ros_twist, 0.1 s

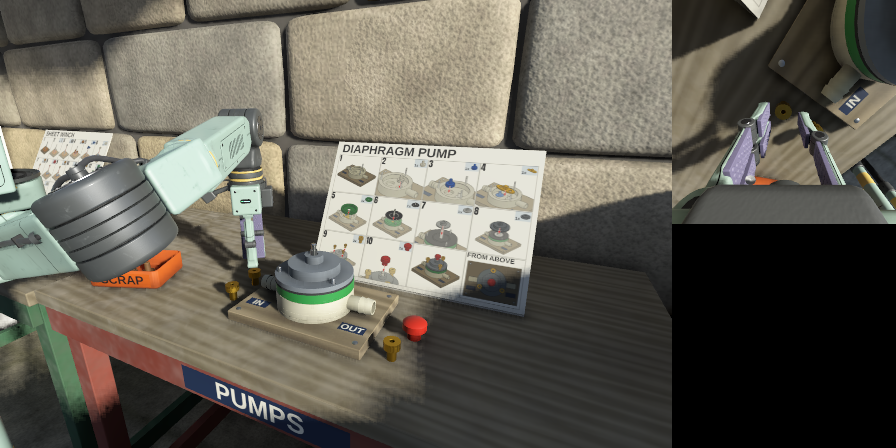R 535 -213 68, 0 0 -100, -79 -61 0, 36. Base. Camera 7 -710 372, 82 47 -33, 49 -87 -1

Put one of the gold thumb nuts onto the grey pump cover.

twist: {linear: {x: 0.001, y: -0.001, z: -0.054}, angular: {x: 0.00, y: 0.00, z: 0.00}}
gripper: {position: 0.036}
cmd_vel: {linear: {x: 0.000, y: 0.000}, angular: {z: 0.00}}
